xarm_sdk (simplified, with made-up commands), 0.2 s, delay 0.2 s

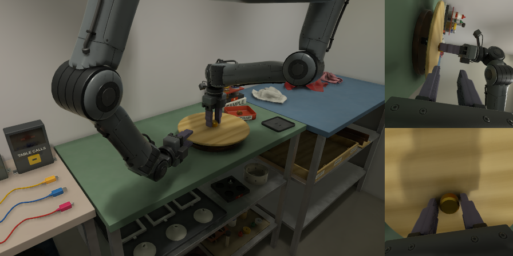R 362 -86 75, 0 0 -100, 32 -95 0, 42. L 234 86 103, 60 -80 -2, 1 -2 100, 34. Base. Camera -534 423 569, 81 -37 -45, -42 -91 1
right.set_servo_cartesian([362.4, -85.8, 75.2, -179.8, 0.1, 18.8])
right.set_gripper_position(383)
left.set_servo_cartesian([233.9, 86.3, 103.0, 91.0, -0.2, 36.7])
left.set_gripper_position(307)
base.move(0.0, 0.0, 0.0)

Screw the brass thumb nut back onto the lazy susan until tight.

right.set_servo_cartesian([362.9, -87.2, 72.9, -179.8, -0.3, 64.0])
left.set_servo_cartesian([234.0, 86.2, 102.8, 91.0, -0.2, 36.7])
